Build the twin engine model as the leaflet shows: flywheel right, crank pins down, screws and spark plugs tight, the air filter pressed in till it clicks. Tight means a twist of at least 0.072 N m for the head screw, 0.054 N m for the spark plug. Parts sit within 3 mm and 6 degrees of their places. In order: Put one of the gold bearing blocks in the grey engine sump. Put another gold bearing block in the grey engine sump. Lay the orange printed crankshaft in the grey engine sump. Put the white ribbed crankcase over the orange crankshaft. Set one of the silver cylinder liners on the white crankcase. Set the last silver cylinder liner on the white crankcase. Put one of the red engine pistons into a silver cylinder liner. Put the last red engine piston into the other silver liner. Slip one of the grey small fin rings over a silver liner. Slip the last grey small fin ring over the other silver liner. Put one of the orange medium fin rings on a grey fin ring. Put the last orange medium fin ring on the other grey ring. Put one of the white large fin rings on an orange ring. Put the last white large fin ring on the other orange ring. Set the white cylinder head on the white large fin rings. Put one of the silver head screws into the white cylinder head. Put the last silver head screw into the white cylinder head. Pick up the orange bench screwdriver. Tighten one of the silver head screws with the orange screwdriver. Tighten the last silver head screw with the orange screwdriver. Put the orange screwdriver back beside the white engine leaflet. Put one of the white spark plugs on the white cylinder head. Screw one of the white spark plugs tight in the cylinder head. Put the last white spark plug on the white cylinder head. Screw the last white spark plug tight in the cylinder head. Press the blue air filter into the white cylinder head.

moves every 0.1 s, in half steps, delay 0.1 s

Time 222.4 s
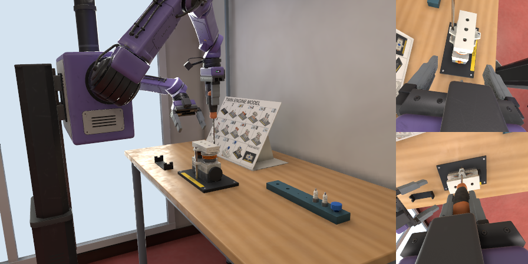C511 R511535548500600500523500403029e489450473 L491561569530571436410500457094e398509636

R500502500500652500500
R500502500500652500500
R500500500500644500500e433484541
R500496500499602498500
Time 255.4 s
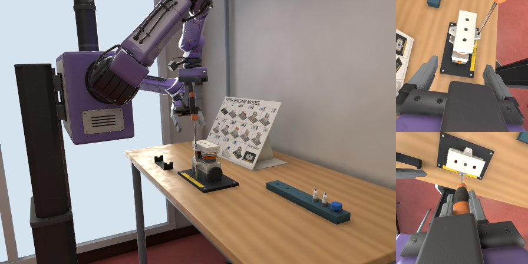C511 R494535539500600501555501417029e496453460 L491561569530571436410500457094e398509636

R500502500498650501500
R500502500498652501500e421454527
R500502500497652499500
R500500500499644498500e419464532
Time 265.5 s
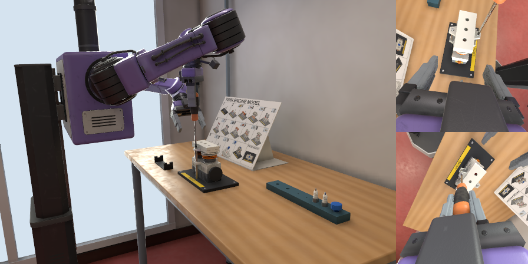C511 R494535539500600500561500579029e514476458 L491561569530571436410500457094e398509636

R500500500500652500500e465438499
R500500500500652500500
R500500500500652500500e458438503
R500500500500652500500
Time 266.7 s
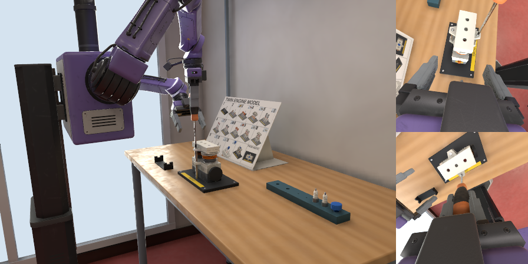C511 R494535539499600501492501400029e486446463 L491561569530571436410499457094e398509636

R500494500499602498500
R500490500499546498500
R500488500499468498500e519506489
R502492499500406500500e556524477
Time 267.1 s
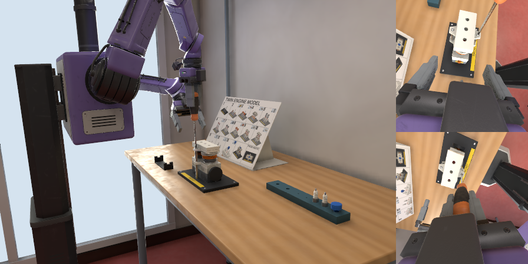C511 R494534540500600500443501418029e479443465 L491561569530571436410500457094e398509636

R502498499498368501500e578538471
R503500498498354501500
R502500499500350500500e579552478
R500500500500348500500
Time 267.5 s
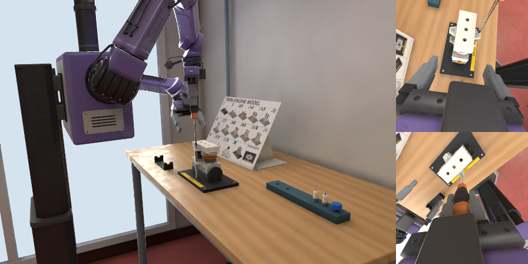C511 R495534539500600500523500403029e492450461 L491561569530571436410500457094e398509636

R500500500500348500500e571560482
R500500500500348500500
R500500500500348500500e561564490
R500500500500348500500
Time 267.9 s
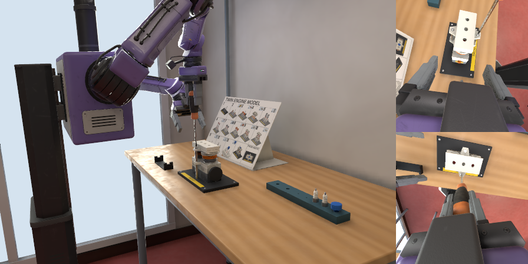C511 R494534539500600500590500457029e503460458 L491561569530571436410500457094e398509636

R500500500500348500500e552566498
R500500500499348498500
R500500500499350498500e542568501
R500500500499350498500
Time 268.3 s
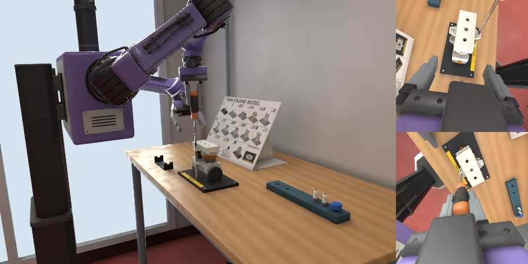C511 R494534539500600500590500544029e511470458 L491561569530571436410500457094e398509636

R502500499500348500500e535568505
R500500500500348500500
R500500500500348500500e529568506
R499500498500348500500
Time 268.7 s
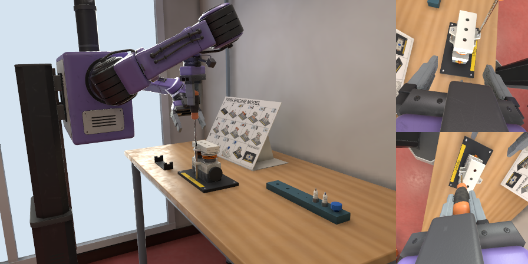C511 R495534539500600500533500594029e517481458 L491561569530571436410500457094e398509636

R500500500500348500500e521572513
R500500500500348500500
R500500500499348498500e514572517
R500500500499356498500
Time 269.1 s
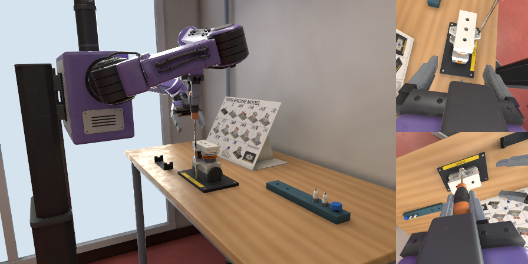C511 R495534539500600500438500579029e520493460 L491561569530571436410500457094e398509636

R500502500500398500500
R500502500500446500500
R500506500
R497508499
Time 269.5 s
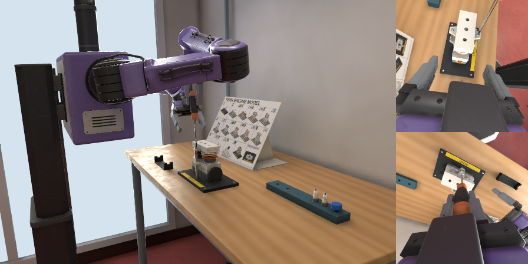C511 R495534539500600500410500545029e521499462 L491561569530571436410500457094e398509636

hold
hold
hold
R502500499
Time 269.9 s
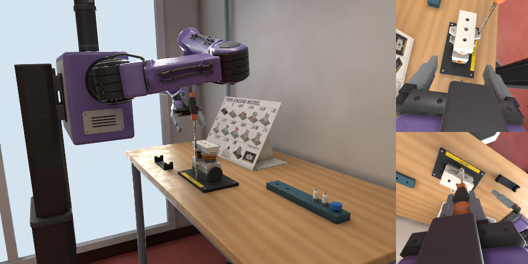C511 R494535540501600501410500544029e521499462 L491561569530571436410500457094e398509636

hold
hold
R500500500499550498500e498480497
R500500500499598498500
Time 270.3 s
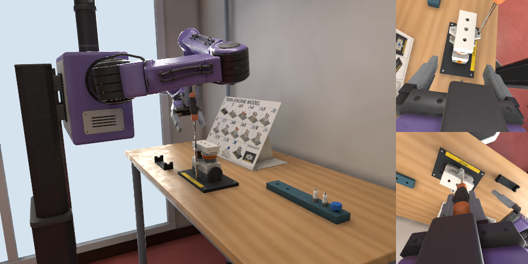C511 R494535540500600501411500545029e521499462 L491561569530571436410500457094e398509636

R500500500500638500500e490438487
R502500499500648500500
R502500499500652500500e485434486
R502500499500652500500
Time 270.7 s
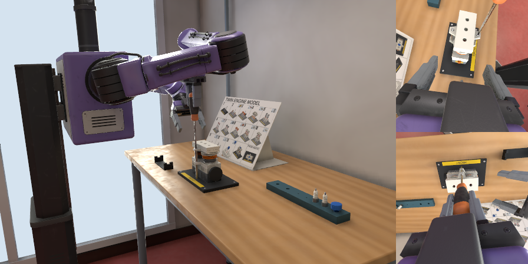C511 R494535539500600500466500594029e519488459 L491561569530571436410500457094e398509636

R500500500499652498500e479436491
R500500500499652498500
R500500500499652498500e472436495
R500500500500652500500
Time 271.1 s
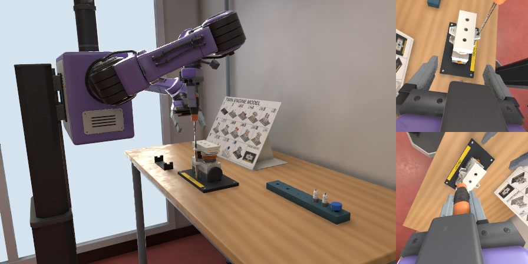C511 R494535539500600500552500585029e515477458 L491561569530571436410500457094e398509636

R500500500500652500500e467436498
R500500500500646500500
R500500500500618500500
R500500500500586500500e475464501
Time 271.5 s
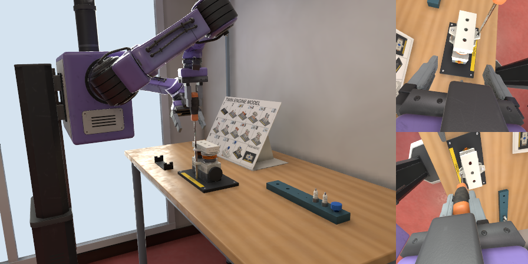C511 R494535539500600500599500515029e509466458 L491561569530571436410500457094e398509636

R500500500500562500500
R500500500500554500500
R502500499500552500500
R500500500500556500500e483480503
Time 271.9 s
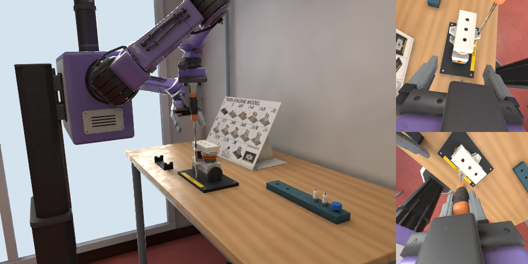C511 R494535539500600500597500476029e506462458 L491561569530571436410500457094e398509636

R500500500500582500500
R500500500500608500500e461458509
R500500500500606500500
R500500500499586498500
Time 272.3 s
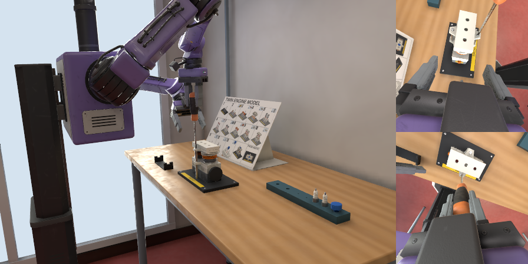C511 R494535539500600500574501433029e500456459 L491561569530571436410500457094e398509636

R500500500499474498500e511510498
hold
hold
hold
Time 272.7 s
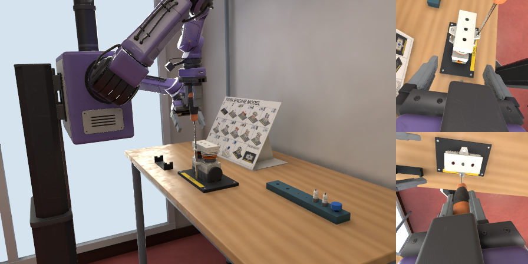C511 R494535540500600500574500433029e501457459 L491561569530571436410500457094e398509636

hold
hold
R500500500500536500500
R503502501500568500500
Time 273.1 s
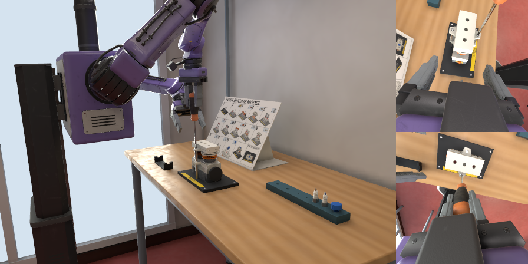C511 R494535539500600500576500435029e501457459 L491561569530571436410500457094e398509636

R502502499500566500500
R500502500
hold
hold
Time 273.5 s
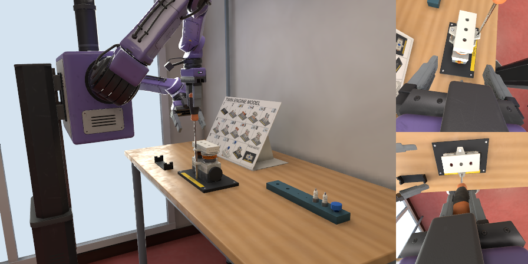C511 R494535539500600500552500415029e497453460 L491561569530571436410500457094e398509636

hold
R502502499500502500500
R502490499500500500500 L502490496500500500460
R502466499499498498500e497496490 L503472489
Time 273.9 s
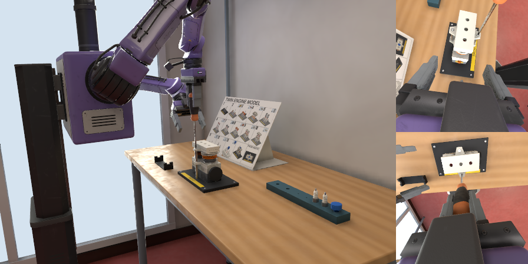C511 R494535539500600500552500414029e497453460 L491561569530571436410500457076e398509636

R505452497494474494500 L506444478
R509452492486436487500 L508412466503500501500
R515476489482400480500e514514508 L510388457
R523492492482382476500e524524505 L513376454504500502500
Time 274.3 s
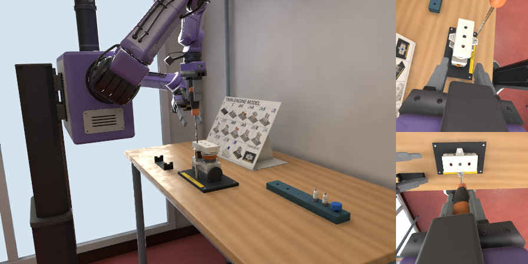C511 R496528538506600495574492433029e497453460 L492548564530571437410500457054e400504636

R527502494486376471500e532530491 L515380454
R526504497491374468500e535534477 L515388457503500501500
R522504499496372465500e544544461 L510408462
R520504502502372467500e550558443 L505430472
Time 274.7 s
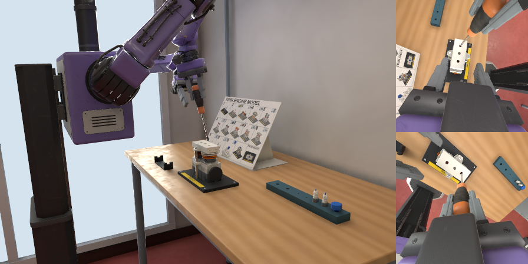C511 R500529538526597501597474501029e503459457 L495530557530573438410500456054e406496634

R519504505509372467500e556576424 L503456482
R516504507515374470500e557594407
R514504508521374472500e551612392 L503492498501500502500
R508504507524374477500e539624383
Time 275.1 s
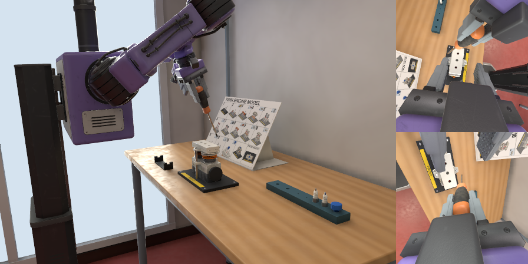C511 R503530539532591526572458556029e513474443 L495524555530573438410500456054e408493633

R506502506528374481500e521632384
R502502503530376488500e505626393
R499502503533380493500e495618411 L500508493
R497502499531388498500 L510526481
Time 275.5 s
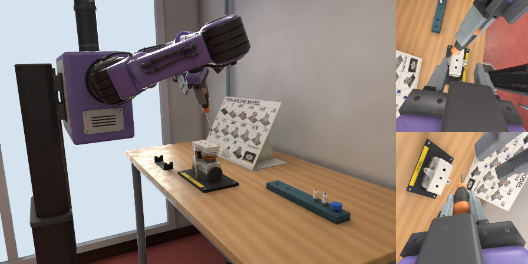C511 R503530540509582557513442581029e515495425 L495524555530573439410500456054e408493633

R497500499527404503500 L517544465
R499498498522426506500 L525560451
R499498498515450505500 L526562448e551518489
R497498499 L521556453e545518490
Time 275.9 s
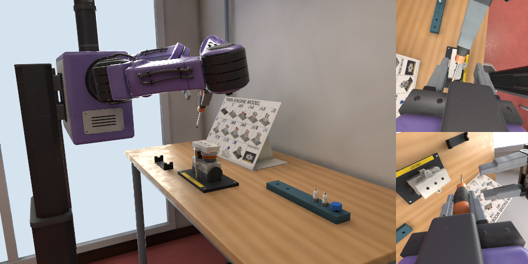C511 R503530539473572564472430566029e514504421 L499533548529574439410499457054e415494631

Re504514502 L515538466499500498500e533512490
R497498499503496501500 L506520483
hold
L499502498
